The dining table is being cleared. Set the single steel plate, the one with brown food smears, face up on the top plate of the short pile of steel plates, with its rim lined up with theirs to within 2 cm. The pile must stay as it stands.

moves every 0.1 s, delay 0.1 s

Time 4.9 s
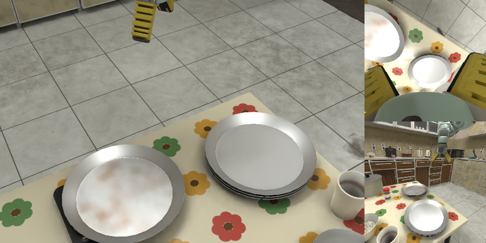C544 R486606433500600500533500594087e446550442

hold
R500502500
R500507500e500507500
R500513500e500514500
R499520501e499520500
R500524500e500523500
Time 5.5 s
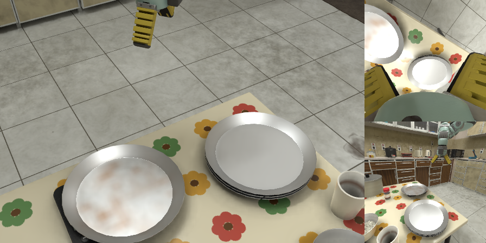C544 R486612433500600500533500594087e446555442

R499529500e500525501
R500526500e500523501
R500520500e500520500
R501518500e500519500
R501520500e500520500
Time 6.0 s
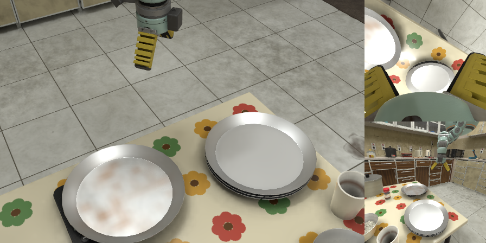C544 R485625433499600500533500594087e446567442

R500521500e500521500
R500519500e500521500
R500520500e500521500
R500521500e500521500
R500520500e500520500
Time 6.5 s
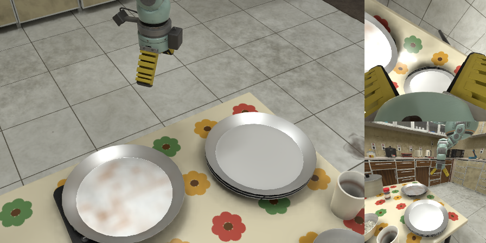C544 R485636433500600500533500594087e446578442

R500519500e500520500
R500517500e500519499
R500512500e499516499
R500505500
hold
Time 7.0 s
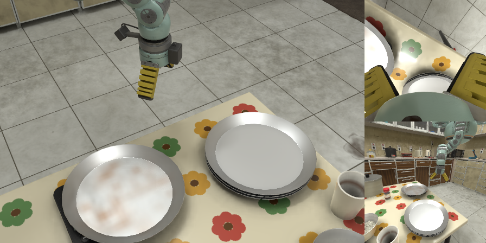C544 R486643433500600500533500594087e446586442

hold
hold
hold
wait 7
Re501504504
Re502509509
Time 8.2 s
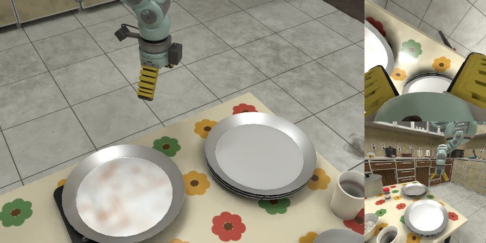C544 R486643433500600500533500594087e446587442

Re503510511
Re504509512
Re505509512
Re505508512
Re506507512
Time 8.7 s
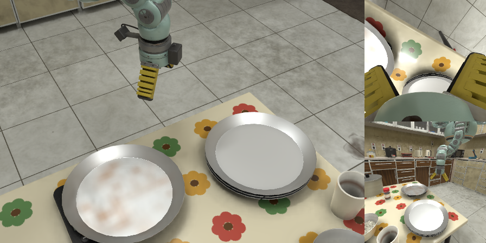C544 R485643433500600500533500594087e448592448

Re507506512
Re507506512
R498502498498499500460
R495505496494497500460
R491508494489495501460
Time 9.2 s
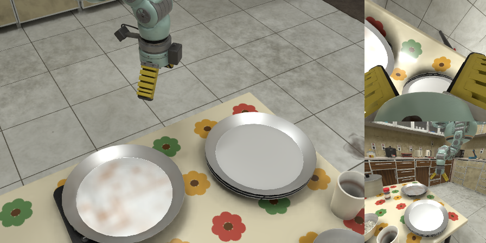C544 R485644433500600498532502595087e449594453

R486512493485493502500e482504512
R484514491482492501460
R483514491482492501460
R483513491482492501460
R484512491482491501460
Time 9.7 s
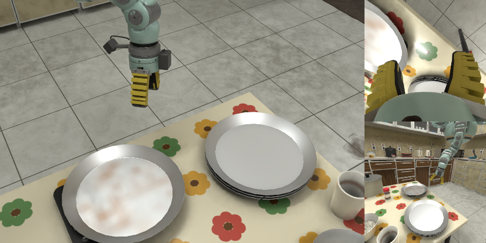C544 R478649429499596473520527594063e441596458

R484512492482491501460
R484511492482492500463
R484511492482492500500
R485511492481492501500e484511515
R485511492481492501500e487513520
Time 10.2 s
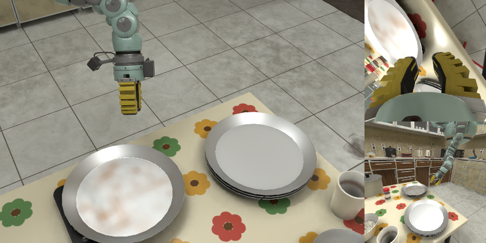C544 R470656424505582443506557582020e430599462

R487510493482492501500e489513520
R488510493483492501500e492512515
R491510494483492501500
R494508495485493501500
R498506496489494501500
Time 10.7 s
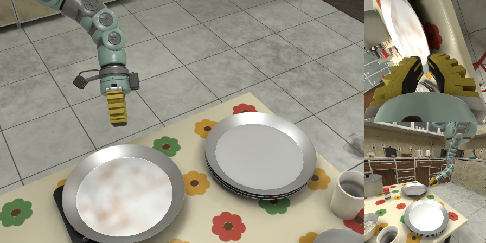C544 R463662420513560421493580559010e425605470

R499503497493496501500
R499501498
hold
hold
hold
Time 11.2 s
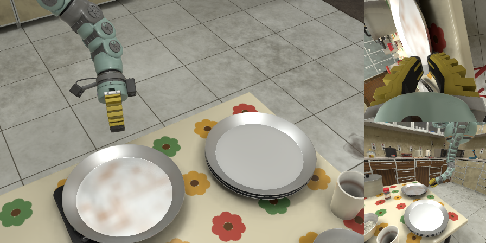C544 R462664419518551416489586549010e425607471

R501505494
R502510487
R503513481
R504515479500500499500
R503516480
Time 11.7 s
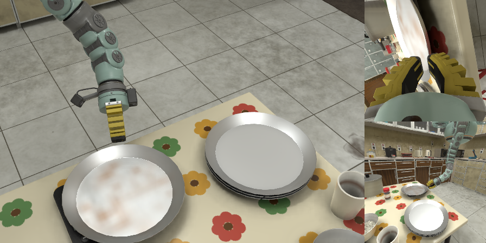C544 R463669411518550415489587549010e432610466

R504513483
R502510489
R502507493
R500503496
hold
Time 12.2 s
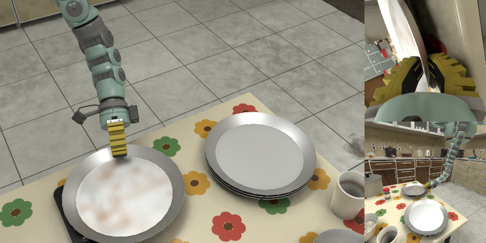C544 R465673405519550415490587549010e440611463

hold
R499500500500500500490
R500500499
hold
hold
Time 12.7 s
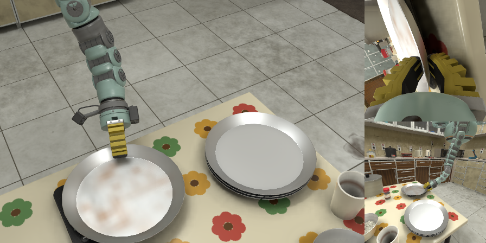C544 R464674405518550415490587549007e440611463

R500500500
hold
R500499500
R500494500498501500500
R500486500496501499500
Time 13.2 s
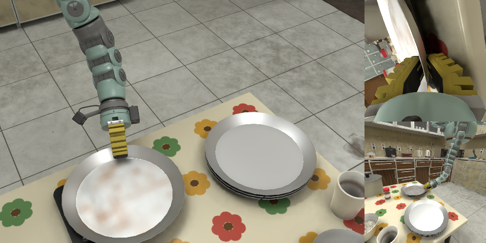C544 R465673405518550415489587549003e440611463

R503477501493500498500
R505472502491500498500
R507474502490500498500
R509479502492499498500
R506488502495499499500
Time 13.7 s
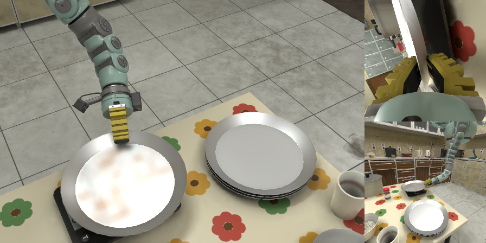C544 R467662406519539410492592538004e434609464

hold
hold
R501500500499500500500
R502499500
R509497503499497500500
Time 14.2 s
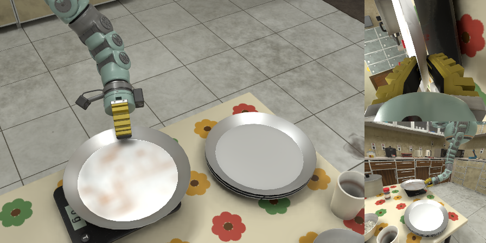C544 R468660407519536409493593536004e433609465

R517496505499494500500
R529495509498490499500
R538494512498486499500
R544494514499485500500
R545495515499484500500
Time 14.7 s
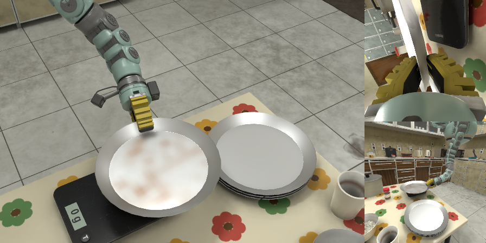C544 R482658411535535413487594533004e436609465

R547496515499484499500
R546498515499484499500
R546498515499484499500
R545499515499484499500
R542501515499485499500
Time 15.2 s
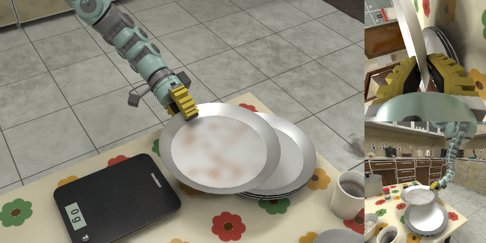C544 R506657419559534427479594526004e446609464

R538501513499487500500
R529502510500490501500
R523504508502492502500
R514506505503495504500
R509506502505497506500
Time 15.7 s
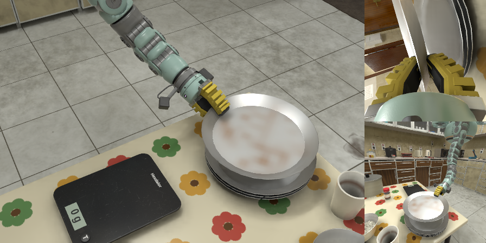C544 R523659425572538442470593523004e460608463

R504507501506499507500
R501506500505500507500
R500505501505500506500
R500503500504499504500
R500502499502499502500
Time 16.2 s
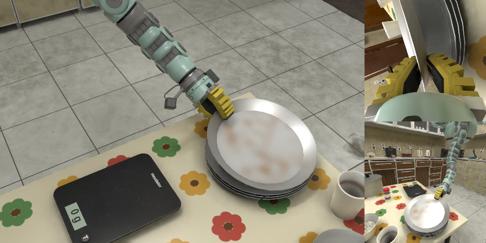C544 R525662426567551447459586532004e461607462

hold
hold
hold
R500499500500500500510
R500499500500500500508
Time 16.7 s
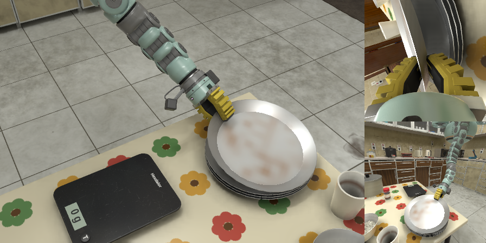C544 R525663425567553448458585532004e461607461

hold
hold
R499500501
R496500504
R493499506
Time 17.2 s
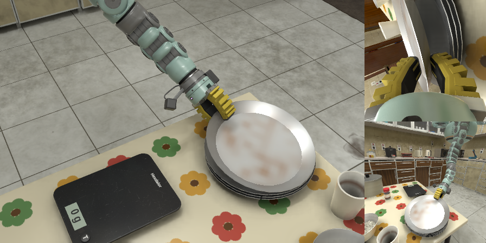C544 R524663426567553448458585532016e460607461

R491499507
R490500506
R491502506
R493504505500500500536
R495505505
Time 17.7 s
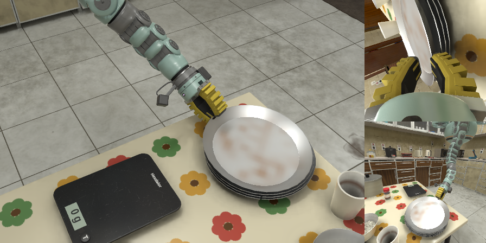C544 R519663429567553448458585532016e455608462

R494504506
R490500508
R487496510
R483489511
R483482513e471497509
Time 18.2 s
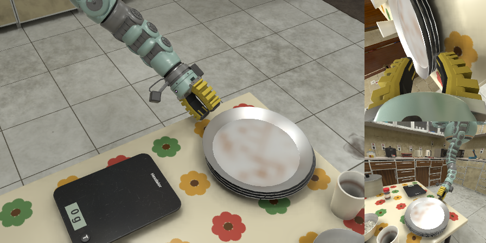C544 R513662434567553448458585533043e447608464

R486480511
R491482507
R496489503
hold
hold
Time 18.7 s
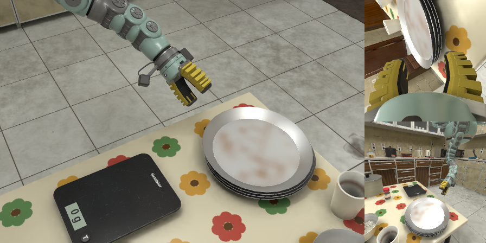C544 R509655438567553448458585533053e439607466

hold
hold
hold
hold
hold
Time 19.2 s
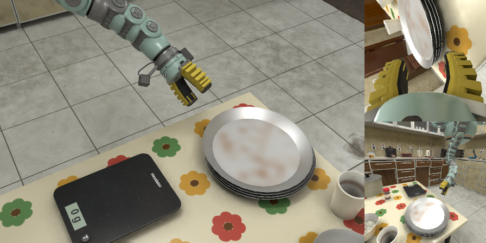C544 R509655438567553448458585532053e439607466

hold
hold
hold
hold
hold
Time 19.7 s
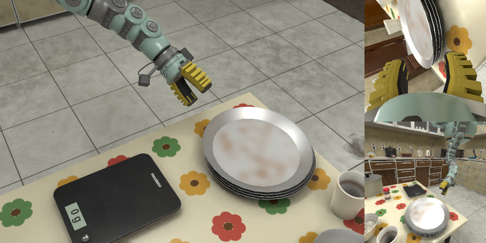C544 R509655438567553448458585532053e439607466

done
